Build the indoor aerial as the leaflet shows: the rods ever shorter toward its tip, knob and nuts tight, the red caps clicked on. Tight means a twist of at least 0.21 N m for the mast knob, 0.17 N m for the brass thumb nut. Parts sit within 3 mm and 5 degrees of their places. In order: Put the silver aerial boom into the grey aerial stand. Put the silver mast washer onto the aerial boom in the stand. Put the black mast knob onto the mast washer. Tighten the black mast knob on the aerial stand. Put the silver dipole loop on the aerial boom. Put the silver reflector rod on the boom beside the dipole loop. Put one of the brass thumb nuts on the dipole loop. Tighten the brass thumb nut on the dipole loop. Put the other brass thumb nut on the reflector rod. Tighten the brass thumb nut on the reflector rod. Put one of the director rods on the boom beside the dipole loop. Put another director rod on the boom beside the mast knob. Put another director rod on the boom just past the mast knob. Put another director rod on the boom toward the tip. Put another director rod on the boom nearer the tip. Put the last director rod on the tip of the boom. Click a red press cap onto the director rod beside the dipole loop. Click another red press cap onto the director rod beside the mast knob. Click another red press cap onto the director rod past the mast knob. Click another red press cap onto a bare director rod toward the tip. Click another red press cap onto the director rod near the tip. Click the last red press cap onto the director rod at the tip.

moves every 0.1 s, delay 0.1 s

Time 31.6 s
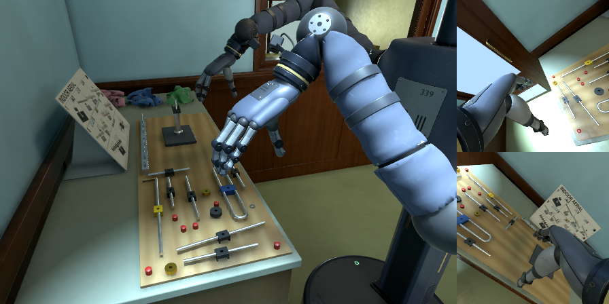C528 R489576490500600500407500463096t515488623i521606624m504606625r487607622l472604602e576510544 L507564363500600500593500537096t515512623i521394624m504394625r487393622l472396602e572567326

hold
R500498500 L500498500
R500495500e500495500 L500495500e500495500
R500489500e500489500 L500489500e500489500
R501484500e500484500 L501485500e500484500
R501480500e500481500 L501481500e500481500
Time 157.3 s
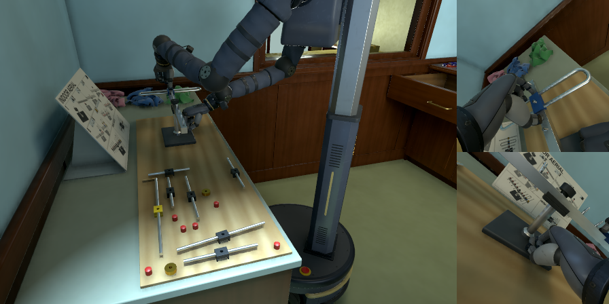C528 R454629536466594489410465475000t534568598i520542563m505540564r490537558l478537555e559573585 L435592566502600501528500404034t515487624i515419626m506456574r490460566l479461559e487559481

L495484492500499500500t500495500
L489482479500494500500t500496500i500505500e499499488
L483487463500489500500t500496500i500505500
L485495453500487499500t500496499i500505499m500500499
L489500449500486499500t500499500i500502500m500501500
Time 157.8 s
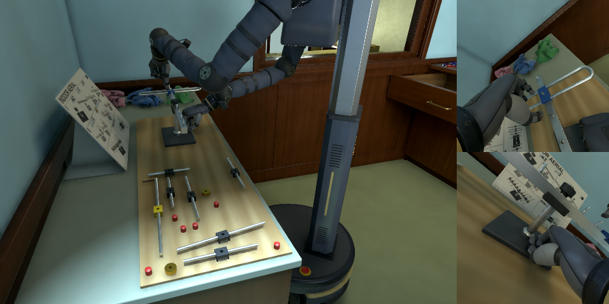C528 R454629536466593489410465475000t534568598i520542563m505540564r490537558l478537555e559573585 L431584554501600501539501408024t515480625i515426626m506456574r490460566l479461559e487559471

L494504448500486500500t500497499i500504499
L498507448499486500500t499500500i500500501m500500501
L501510448499486500500i500499500
L503511449500486500500
L504512449500486499500e529502467
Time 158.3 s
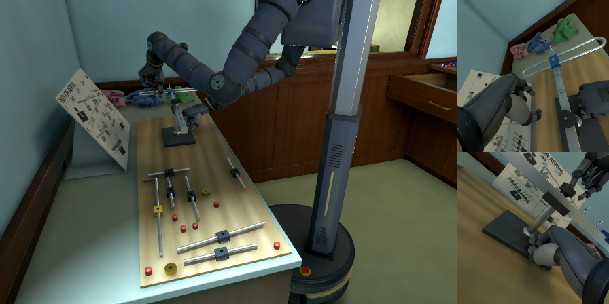C528 R454629536466594489410465475000t534568598i520542563m505540564r490537558l478537555e559573585 L430587525500600502562501422021t515478624i515428625m506457574r490460566l479461559e500561450

L505512449499487499500e530501469
L506513450499487500500
L506514450499486500500
L506514450500486499500
L507514450500486499500
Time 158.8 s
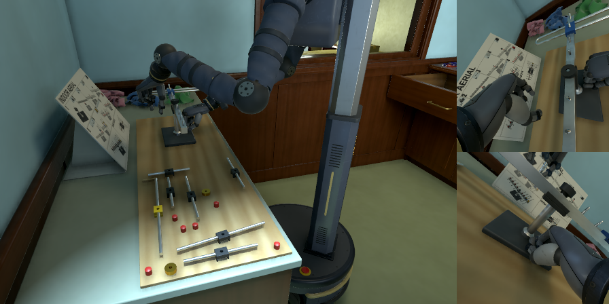C528 R454629536466594489410465475000t534568598i520542563m505540564r490537558l478537555e559574585 L435593494500600502582501443022t515479624i515427625m506456575r490460566l479461559e517560433

L507513450499486500500
L507513450499486500500
L507514450499486499500
L507514450499486499500
L506514450499486500500e528498496
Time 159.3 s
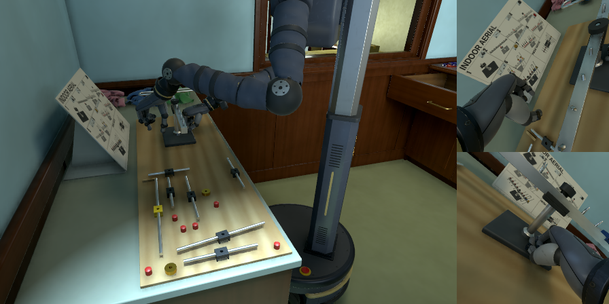C528 R454629536466594489410465475000t534568598i520542563m505540564r490537558l478537555e559574585 L440600466500600501594500467022t515479624i515427625m506456575r490460566l479461559e535556425

L506514450499486500500e526499498
L507514450499486499500e523498498
L507514450500486499500e521498499
L507514450500487500500
L507513450499487500500
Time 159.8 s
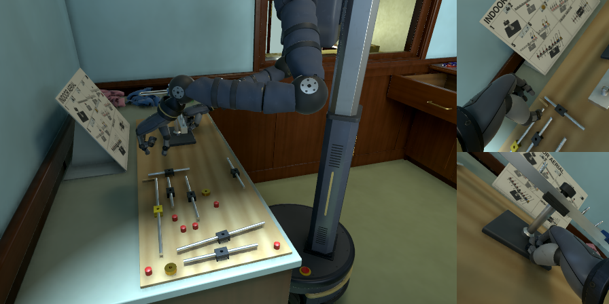C528 R454629536466594489410465475000t534568598i520542563m505540564r490537558l478537555e559574585 L445606441500600502600500491022t515479624i515427625m506456575r490460566l479461559e548555424

L507513450499486500500
L507513450499486499500
L507514452499486499500
L506515455499486500500
L504516465499490500500
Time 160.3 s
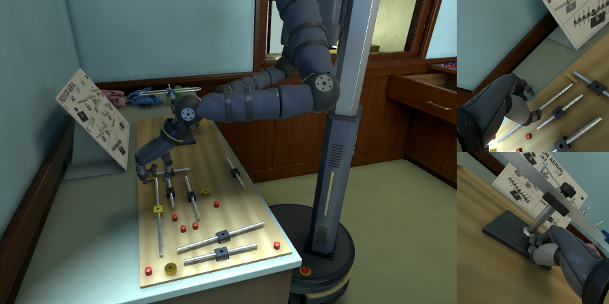C528 R454629536466594489410465475000t534568598i520542563m505540564r490537558l478537555e559574585 L450613413500600501599500517022t515479624i515427625m506456575r490460566l479461559e552555424

Rt498492507 L502515478
L500510489500499500500
hold
hold
hold
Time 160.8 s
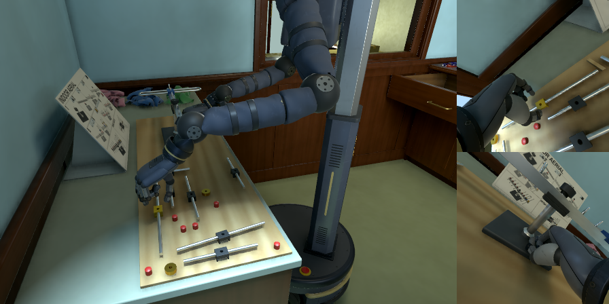C528 R454629536466593489410465475000t534568598i520542563m505540564r490537558l478537555e559574585 L451618405500600501597500524022t515479624i515427625m506456575r490460566l479461559e551555424

hold
L497509500499499499500
L496517500499498499500
L497518500
L498514501t501497500i500503500
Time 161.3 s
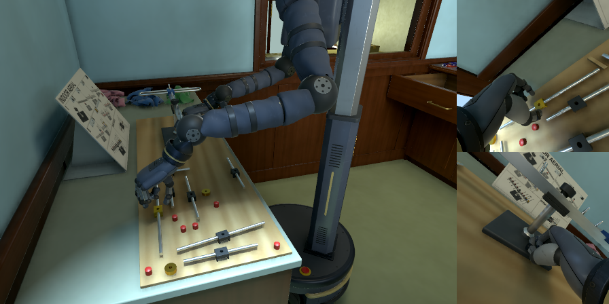C528 R454629536466594489410465475000t534568599i520542563m505540564r490537558l478537555e560574585 L451623405500600500597500525022t515479624i515427625m506456575r490460566l479461559e550557426

L499508500t501496500i500504500
L499504500t500496500i499504500
Lt500497500i500504500
Lt500497500i500505500
Lt500497500i500505500
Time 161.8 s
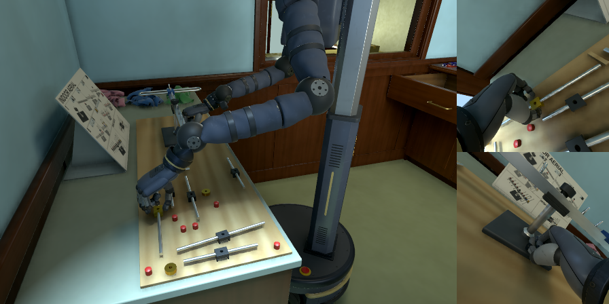C528 R454629536466594489410465475000t534568598i520542563m505540564r490537558l478537554e559574585 L451625405500600500597500525015t515474624i515432625m506456575r490460566l479461559e549557426

Lt500496500i500505500
Li500505500
Lt500496500i501505500
Lt500498499i500503499
Lt500492498i501508497m500500498r500500498l500500499
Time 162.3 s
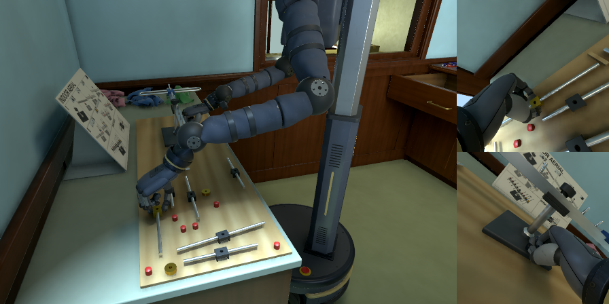C528 R454629536466594489410465475000t534568598i520542563m505540564r490537558l478537555e559574585 L451625405500600500597500525010t515471625i515437626m506456575r490460566l479461559e549557426

Lt501487496i502513495m500500497r500500497l500500497
Lt501486496i502513496m500500497l501500497
Lt501485496m500500497r500500497
Rt499492507 Lt501486496m500500497r500500497l501499497
Li502513496m500500497
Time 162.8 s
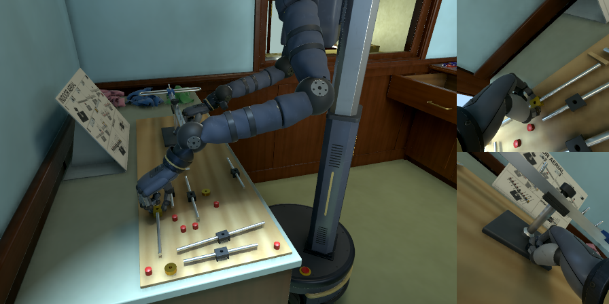C528 R454629536466594489410465475000t534568598i520542563m505540564r490537558l478537555e559574585 L451625405500600500597500525008t515470624i515438625m506456570r490460561l479461556e549557426

L498499500m500500497r500500497l500500498
L497489503m500500497r500499497l500500498
L496479508499501500500
L492475523499506500500m500500497r500499498l500499498
L489476538500511499500
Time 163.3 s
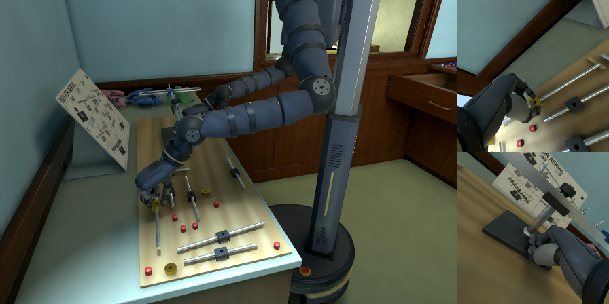C528 R454629536466594489410465475000t534568598i520542563m505540564r490537558l478537555e559574585 L450618407500600499597500524008t515470624i515438625m507456567r490459558l479460553e551556426

L487476546501513499500m500500497r500499499l500499499
L486477548501513499500
L486477548500513500500
L486477548500514500500m500499499r499499499l500499499
L486477548501514499500
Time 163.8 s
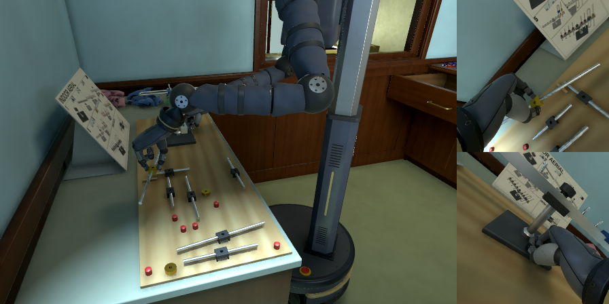C528 R454629536466594489410465475000t534568598i520542563m505540564r490537558l478537555e559574585 L444604433500600499600500499008t515470624i515438625m507456563r490458557l478459551e546555423

L486478547501513499500
L486477547500513500500
L486477548500513500500
L486478548501513499500
L487479549501514499500
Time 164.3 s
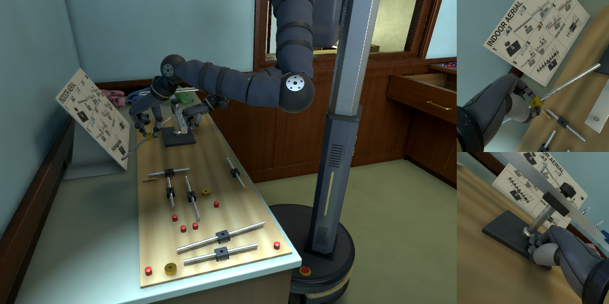C528 R454629536466593489410465475000t534568598i520542563m505540564r490537558l478537555e559574585 L437591460500600499597500474008t515470624i515438625m507455563r490458556l478458551e530554422

L488481550501514500500
L489484551501513500500
L490487552501513500500
L491490553500513500500
L493492553500513499500
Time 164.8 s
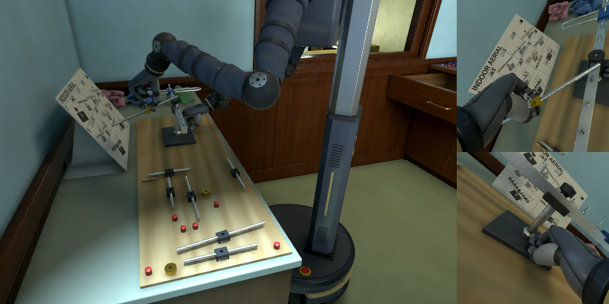C528 R454629536466594489410465475000t534568598i520542563m505540564r490537558l478537554e560574585 L432581488500600499587500450008t515470624i515438625m507455563r490458556l478458551e511554429

L494494554501513499500
L494496554501513500500e474509534
L495498555501513500500
L497499555501514500500
L497501554500514500500
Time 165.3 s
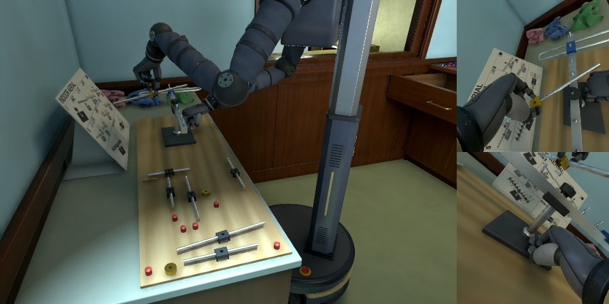C528 R454629536466593489410465475000t534568598i520542563m505540564r490537558l478537555e560574585 L430578518500600499571499430008t515470624i515438625m507455563r490458556l478458551e495557448

L497503554501513500500
L498503555501513500500
L499504555501513500500
L499504555501513500500
L499504554500513500500
